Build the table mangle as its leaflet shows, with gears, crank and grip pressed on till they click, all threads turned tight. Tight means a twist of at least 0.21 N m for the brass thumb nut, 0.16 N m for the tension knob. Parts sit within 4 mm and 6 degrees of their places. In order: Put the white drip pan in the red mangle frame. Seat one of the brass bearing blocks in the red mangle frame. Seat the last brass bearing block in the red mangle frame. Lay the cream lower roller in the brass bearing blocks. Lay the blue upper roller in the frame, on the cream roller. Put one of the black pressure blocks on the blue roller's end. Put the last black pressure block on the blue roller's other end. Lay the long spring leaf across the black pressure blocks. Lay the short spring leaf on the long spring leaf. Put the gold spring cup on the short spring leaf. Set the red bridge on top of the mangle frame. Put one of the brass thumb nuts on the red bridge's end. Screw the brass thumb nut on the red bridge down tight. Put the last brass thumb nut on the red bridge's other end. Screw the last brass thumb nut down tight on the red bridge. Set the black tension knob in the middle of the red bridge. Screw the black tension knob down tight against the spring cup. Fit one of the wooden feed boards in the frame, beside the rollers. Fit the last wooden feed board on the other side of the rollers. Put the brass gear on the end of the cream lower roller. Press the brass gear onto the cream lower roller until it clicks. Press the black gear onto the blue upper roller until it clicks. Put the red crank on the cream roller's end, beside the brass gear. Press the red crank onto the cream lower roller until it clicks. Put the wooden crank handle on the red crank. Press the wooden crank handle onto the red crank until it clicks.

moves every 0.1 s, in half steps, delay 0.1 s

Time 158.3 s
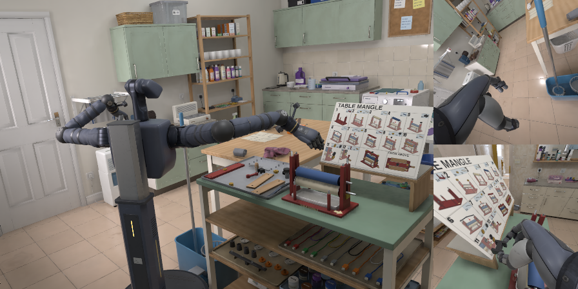C515 R608614641546579540566499425014t515527624i515567625m507545563r490543556l478541551e500579600 L347607792500600500470500405075t515498625i524408625m506408626r490460566l479460559e276598739

R519470399503496499500
R522474398503498497500
R523478397503500497500
R522484398503500497500
R522492403503498497500
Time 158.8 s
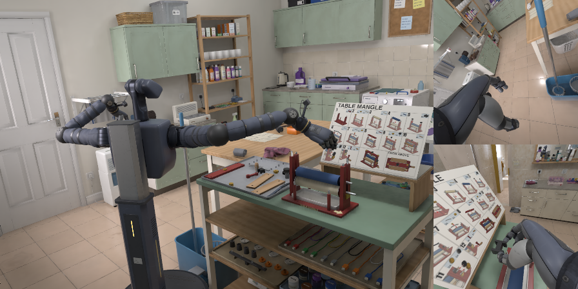C515 R614607613547577543568500426014t515527624i515567625m507545563r490543556l478541551e496582597 L347607792500600500470500405075t515498625i524408625m506408626r490460566l479460559e276598739

R521500407502500496500
R516510418502502496500
R512522436502502496500
R508536456
R505544474
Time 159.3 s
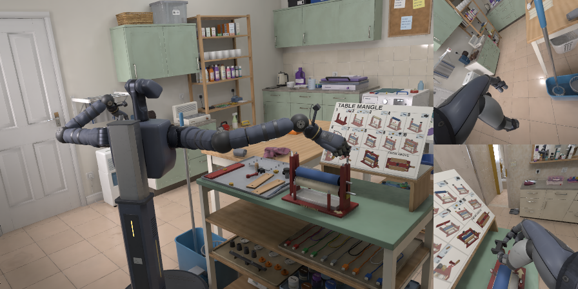C515 R619610592549575545568500426014t515527624i515567625m507545563r490543556l478541551e499590598 L347607792500600500470500405075t515498625i524408625m506408626r490460566l479460559e276598739

R501528487
hold
R498500499
hold
R500500500501500498500
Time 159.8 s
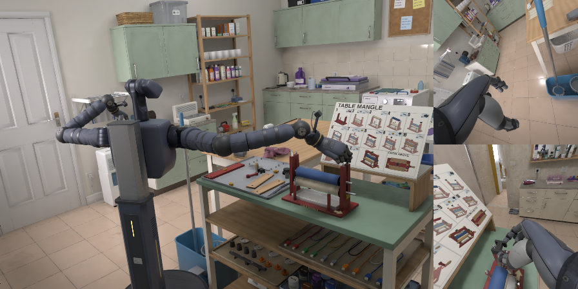C515 R619615589549575545568500426014t515527624i515567625m507545563r490543556l478541551e500593598 L347607792500600500470500405075t515498625i524408625m506408626r490460566l479460559e276598739

R498504499502502494500
R494506499505504493500
R494508499
R497508501501502498500
R500510500
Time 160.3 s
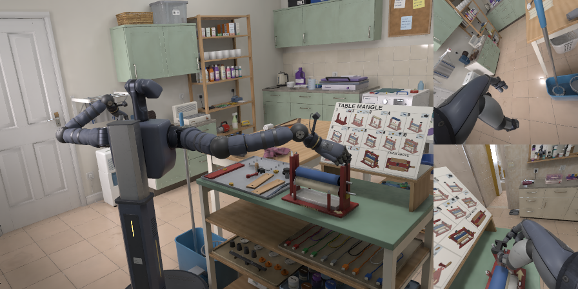C515 R618616589552572545566499425014t515527624i515567625m507545563r490543556l478541551e498595596 L347607792500600500470500405075t515498625i524408625m506408626r490460566l479460559e276598739

R500512500
R500512500
R500510500
R500510500
R500508500
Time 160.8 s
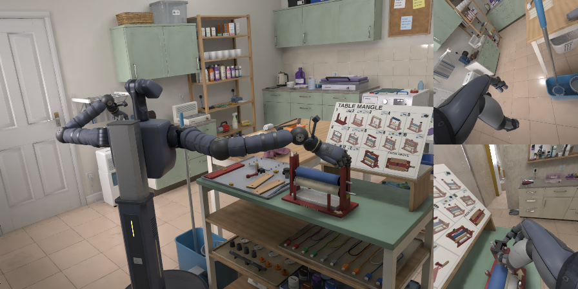C515 R618619589553572545566499425014t515527624i515567625m507545563r490543556l478541551e497596596 L347607792500600500470500405075t515498625i524408625m506408626r490460566l479460559e276598739

R500506500
hold
hold
hold
R499514502
R499530502
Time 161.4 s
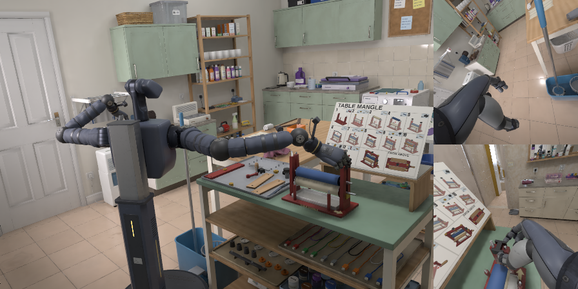C515 R618620589553572545566499425014t515527624i515567625m507545563r490543556l478541551e497597596 L347607792500600500470500405075t515498625i524408625m506408626r490460566l479460559e276598739

R500538500
R501540498
R500534500
R500528500
R500524500
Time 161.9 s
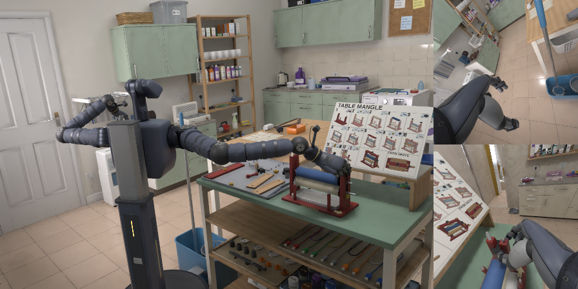C515 R619629589553572545566499425014t515527624i515567625m507545563r490543556l478541551e497602596 L347607792500600500470500405075t515498625i524408625m506408626r490460566l479460559e276598739

R500518500
R500510500
R500504500
hold
hold
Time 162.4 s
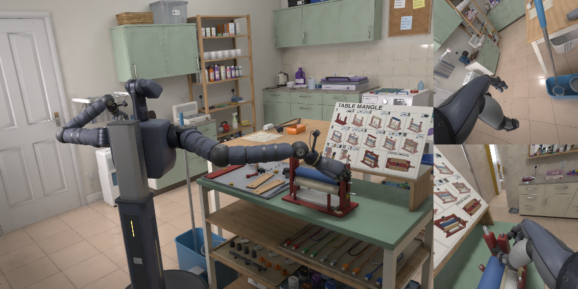C515 R619634589553572545566499425014t515527624i515567625m507545563r490543556l478541551e497604596 L347607792500600500470500405075t515498625i524408625m506408626r490460566l479460559e276598739

Rt501513497i502488497
Rt500504499i500496499
Rt500499500i500501500
Rt500498500i500502500
Rt500497500i500503500
Rt500495500i500503500
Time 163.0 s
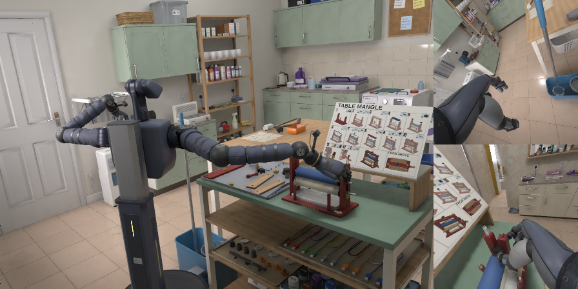C515 R619634589553572545566499425016t515526624i515569625m507545563r490543556l478541551e497604596 L347607792500600500470500405075t515498625i524408625m506408626r490460566l479460559e276598739

Rt500493500i500504500m500499505r500498504l500499501
Rt500491500m500500506r500499503l501498505
Rt500493500m499500506r500498507l500499504
Rt500495501i500501500m499500506r500500504l500499503
Rm500499505r500500502l500500502
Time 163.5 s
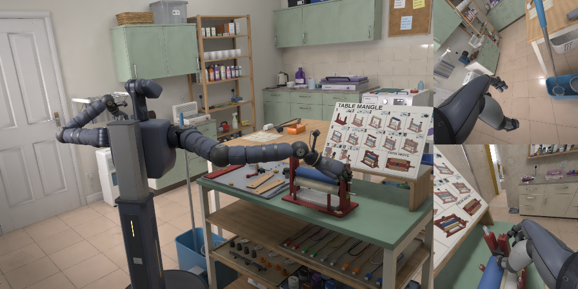C515 R619633589553572545566499425026t515518624i515574625m507545569r490542560l478540555e497604596 L347607792500600500470500405075t515498625i524408625m506408626r490460566l479460559e276598739

Rr500500502
Rt500499500l501500502
R499502502498500499500t499500500r500500502
Rr500500502l500500502
Rt499501500l500500502
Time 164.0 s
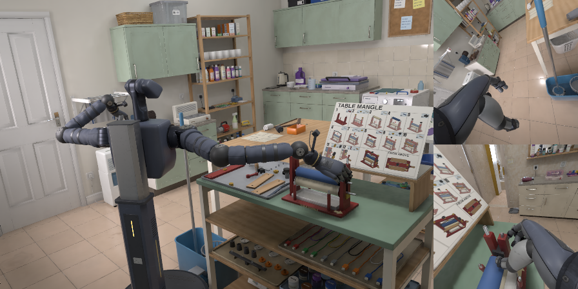C515 R618633589553572545566498425027t515517625i515574625m507544574r490541564l479539558e497604596 L347607792500600500470500405075t515498625i524408625m506408626r490460566l479460559e276598739

R501498498r500499501
R492482488t499501500r500499501
R481464479502500501500t500503500i500498500
R468446478502496501500t501505499i501495499
R464432487498490499500t500502500i500499500
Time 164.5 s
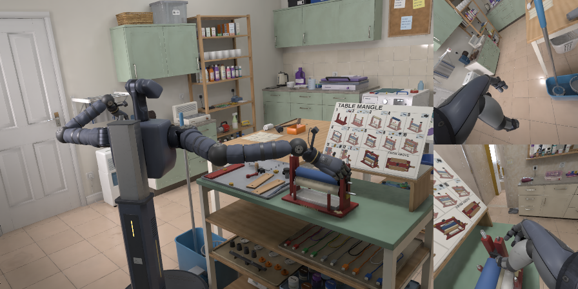C515 R616628587552572545566499425024t515519625i515573625m507544574r490540566l478539559e495602595 L347607792499600500470500405075t515498625i524408625m506408626r490460566l479460559e276598739

R475428513496478500500t500506499i500495499r500500499
R488432538495468502500t500499500i500502500r499500500
R495436557496464500500r499500500
R496440566496464500500i500503501r500500501
R489450580496464500500r501500500
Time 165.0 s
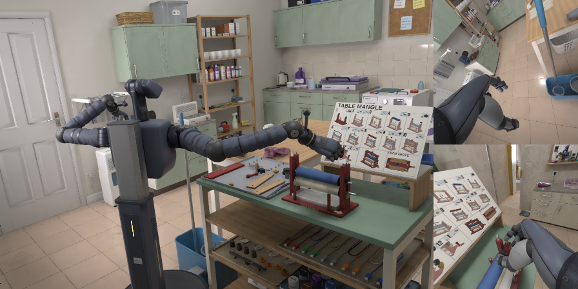C515 R610610595540574554582497443022t515521624i515572625m507544574r489540566l478539560e493597594 L347607792500600500470500405075t515498625i524408625m506408626r490460566l479460559e276598739

R486460594494464498500
R483470601494464493500e500500500
R479478604494464493500e498502499
R473484604494466493500
R468486604492466492500
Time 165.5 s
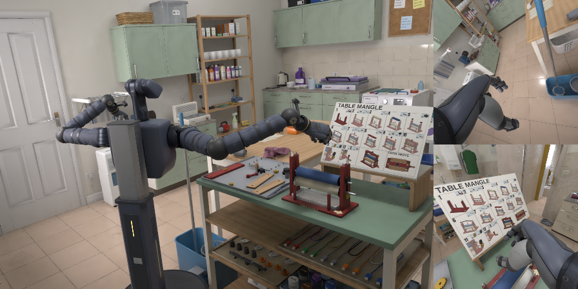C515 R604601621524577560596490474023t515521624i515573626m507544574r490540566l479539560e494596594 L347607792500600500470500405075t515498625i524408625m506408626r490460566l479460559e276598739

R464488604493466491500
R462492603493466491500
R458496602491468490500
R457498601490468489500
R453498599490468489500
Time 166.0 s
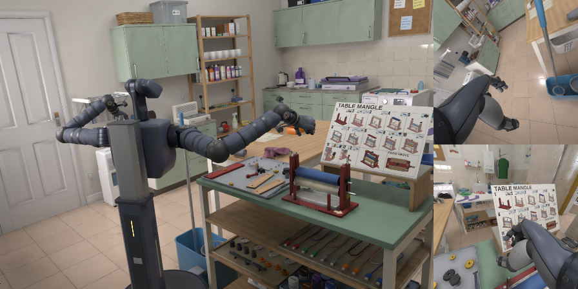C515 R593599649513580559598480505023t515521624i515573626m507544574r490540566l479539560e494599594 L347607792500600500470500405075t515498625i524408625m506408626r490460566l479460559e275598739

R451498599490468489500
R449500598490468489500
R449502598490468489500
R447504599490468489500
R445504598488468488500
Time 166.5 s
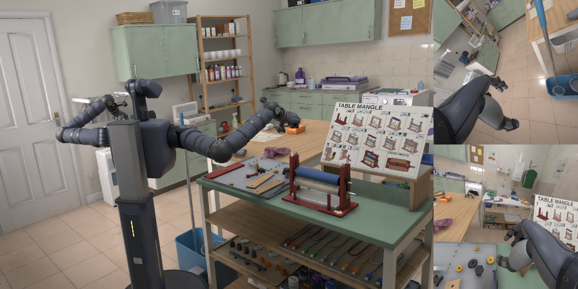C515 R579599675506585553589472535023t515521624i515573626m507544574r490540566l479539560e497599596 L347607792500600500470500405075t515498625i524408625m506408626r490460566l479460559e275598739

R442502595488468488500
R440502594488468488500
R440504594488470488500
R445504587490472489500
R464502554494482493500
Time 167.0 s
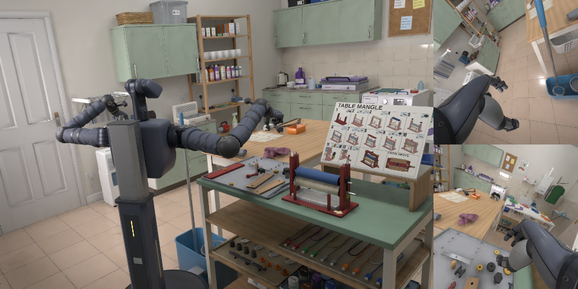C515 R563601701502590543572469563023t515521624i515573626m507544574r490540566l479539560e505597601 L347607792500600500470500405075t515498625i524408625m506408626r490460566l479460559e275598739

R488502519
hold
hold
hold
hold
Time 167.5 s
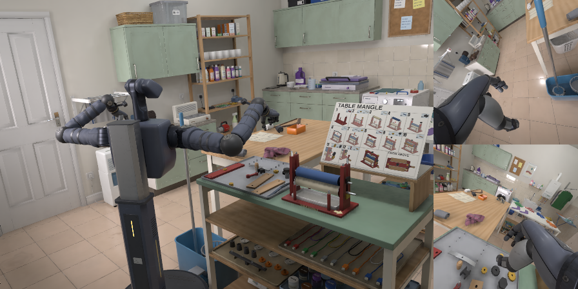C515 R560601705501591542567468567023t515521624i515573626m507544574r490540566l479539560e508596603 L347607792500600500470500405075t515498625i524408625m506408626r490460566l479460559e275598739

R474500539493490497500
R446502579486478492500
R434504598485472489500 L499500502
R433502595487474490500
R433500591489476491500e561500570
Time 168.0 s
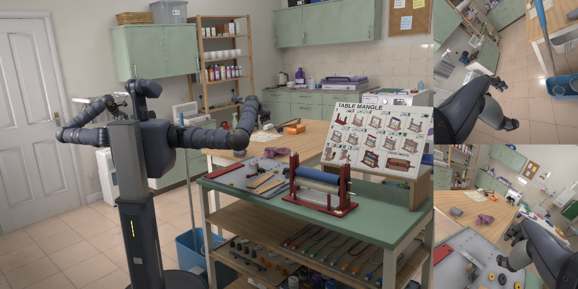C515 R549602721501594534554471579023t515521624i515573626m507544574r490540566l479539560e516593611 L347607792500600500470500405075t515498625i524408625m506408626r490460566l479460559e275598739

R433500589490476493500
R433498591492478494500
R433498591492482494500
R435496585493484497500
R443496576493484501500
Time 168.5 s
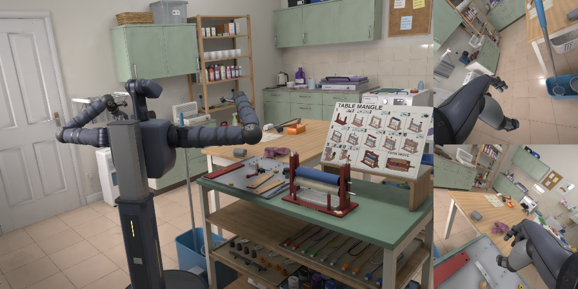C515 R530601744501597525536476590023t515521624i515573626m507544574r490540566l479539560e532594635 L347607792500600500470500405075t515498625i524408625m506408626r490460566l479460559e275598739

R471506548492480509500
R497520518491474516500
R519532495491472520500
R534538482491472522500
R542548474491472522500
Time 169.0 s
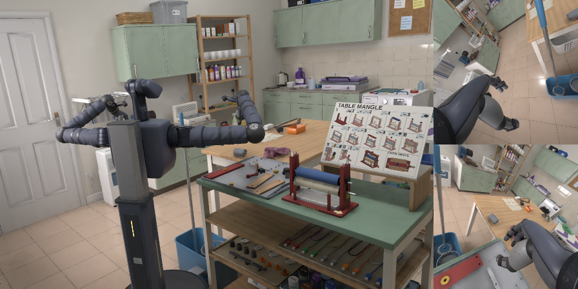C515 R527606752485598515517488598023t515521624i515573626m507544574r490540566l479539560e537597649 L347607792500600500470500405075t515498625i524408625m506408626r490460566l479460559e275598739

R544554473491472522500
R546560470491474522500
R549564467491474522500
R550568465491472522500
R546570463491472522500
